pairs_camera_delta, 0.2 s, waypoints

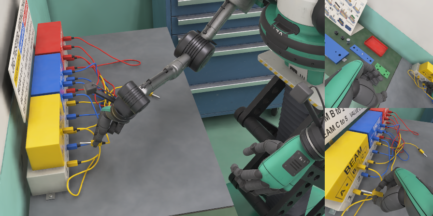R -179 88 1222, -44 83 33, -12 -42 90, 1, tips 15 36 124, 16 60 125, 7 45 63, -10 43 56, -22 42 51. L 155 101 860, -46 4 89, 54 -78 31, 25, tips 15 -26 124, 21 -67 126, 4 -67 125, -12 -68 122, -27 -69 109. Base. Camera 939, -3 -78 -62

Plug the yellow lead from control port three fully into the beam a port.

R: position x=-23 y=+1 z=-5 rotation rx=-0.9 ry=+0.7 rz=+0.8 grip=-1 thumb thumb_x=+1 thumb_y=+16 thumb_z=-6 index index_x=+3 index_y=-18 index_z=-7 middle middle_x=+0 middle_y=+0 middle_z=+0 ring ring_x=+0 ring_y=+0 ring_z=+0 little little_x=+0 little_y=+0 little_z=+0 | L: position x=+0 y=+0 z=+0 grip=+1 middle middle_x=+0 middle_y=+0 middle_z=+0 ring ring_x=+0 ring_y=+0 ring_z=+0 little little_x=+0 little_y=+0 little_z=+0 | base forward=+0 left=+0 turn_left=+0.0
